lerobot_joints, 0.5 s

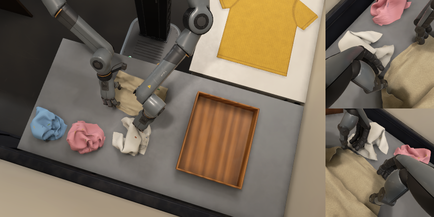R joints 53 23 -93 73 23 -41 92, 571 53 48, -10 17 -98, 99 14 -8, 56, tips 17 11 124, 27 83 125, 6 83 124, -16 83 121. L joints 43 30 -56 54 65 -47 7, 631 197 32, -33 -5 -94, -90 33 29, 25, tips 17 -26 124, 25 -67 125, 6 -68 125, -14 -66 121. Torso joints 820. Base. Camera 787 349 1165, -19 -6 -98, -30 95 0
{"right_j1.pos": 53.1, "right_j2.pos": 22.7, "right_j3.pos": -92.5, "right_j4.pos": 72.6, "right_j5.pos": 22.9, "right_j6.pos": -40.7, "right_j7.pos": 92.0, "right_grip.pos": 58, "right_thumb_x.pos": 16.9, "right_thumb_y.pos": 10.7, "right_thumb_z.pos": 123.6, "right_index_x.pos": 26.8, "right_index_y.pos": 82.7, "right_index_z.pos": 124.8, "right_middle_x.pos": 5.6, "right_middle_y.pos": 82.8, "right_middle_z.pos": 124.3, "right_ring_x.pos": -15.8, "right_ring_y.pos": 83.0, "right_ring_z.pos": 121.2, "left_j1.pos": 42.7, "left_j2.pos": 30.5, "left_j3.pos": -55.7, "left_j4.pos": 53.8, "left_j5.pos": 64.9, "left_j6.pos": -47.4, "left_j7.pos": 7.3, "left_grip.pos": 26, "left_thumb_x.pos": 16.8, "left_thumb_y.pos": -26.0, "left_thumb_z.pos": 123.7, "left_index_x.pos": 25.3, "left_index_y.pos": -66.6, "left_index_z.pos": 125.0, "left_middle_x.pos": 5.6, "left_middle_y.pos": -67.6, "left_middle_z.pos": 124.6, "left_ring_x.pos": -14.3, "left_ring_y.pos": -66.5, "left_ring_z.pos": 120.8, "t1.pos": 819.9, "forward.pos": 0.0, "left.pos": 0.0, "turn_left.pos": 0.0}

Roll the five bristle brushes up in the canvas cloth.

{"right_j1.pos": 51.6, "right_j2.pos": 20.3, "right_j3.pos": -92.2, "right_j4.pos": 68.9, "right_j5.pos": 21.6, "right_j6.pos": -40.5, "right_j7.pos": 93.6, "right_grip.pos": 57, "right_thumb_x.pos": 17.0, "right_thumb_y.pos": 10.8, "right_thumb_z.pos": 123.7, "right_index_x.pos": 26.7, "right_index_y.pos": 82.8, "right_index_z.pos": 124.8, "right_middle_x.pos": 5.6, "right_middle_y.pos": 82.9, "right_middle_z.pos": 124.2, "right_ring_x.pos": -15.8, "right_ring_y.pos": 83.2, "right_ring_z.pos": 121.2, "left_j1.pos": 31.8, "left_j2.pos": 40.2, "left_j3.pos": -53.5, "left_j4.pos": 74.8, "left_j5.pos": 46.6, "left_j6.pos": -38.6, "left_j7.pos": 31.3, "left_grip.pos": 25, "left_thumb_x.pos": 16.9, "left_thumb_y.pos": -25.6, "left_thumb_z.pos": 123.7, "left_index_x.pos": 24.8, "left_index_y.pos": -66.8, "left_index_z.pos": 125.0, "left_middle_x.pos": 5.6, "left_middle_y.pos": -67.2, "left_middle_z.pos": 124.6, "left_ring_x.pos": -14.6, "left_ring_y.pos": -67.0, "left_ring_z.pos": 120.8, "t1.pos": 819.4, "forward.pos": -0.1, "left.pos": 0.0, "turn_left.pos": 0.0}
